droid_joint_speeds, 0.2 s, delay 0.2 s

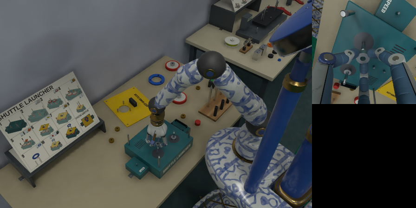R joints -45 35 -9 115 10 32 21, 385 256 890, -2 0 -100, 99 14 -2, 19, tips 0 -18 146, 14 8 146, -16 9 146. Torso joints 585. Base. Camera -306 813 2022, 56 -44 -70, -62 -78 0

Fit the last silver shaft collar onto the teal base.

[0.01, 0.06, 0.02, -0.01, 0.01, -0.05, -0.01, 0.97, 0.000, 0.000, 0.000, 0.000, 0.000, 0.000, 0.000, 0.000, 0.000, 0.000, 0.000, 0.000, 0.00]
